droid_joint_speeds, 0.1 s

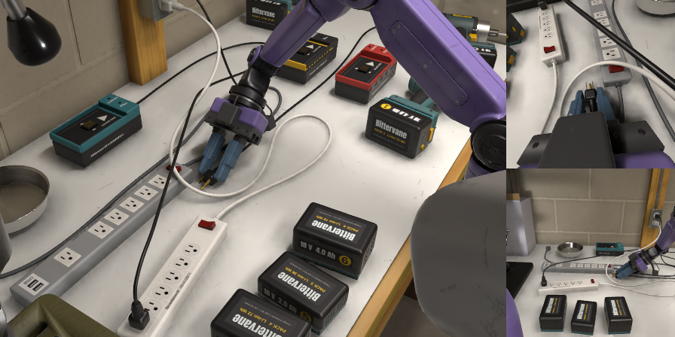R joints 44 -35 53 89 57 64 -138, 527 12 21, -1 77 -64, 100 1 0, 25. Camera 43 629 649, 43 -66 -62, -84 -55 0

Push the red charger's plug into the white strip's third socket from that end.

[0.00, 0.00, 0.00, 0.00, 0.00, 0.00, 0.00, 1.00]
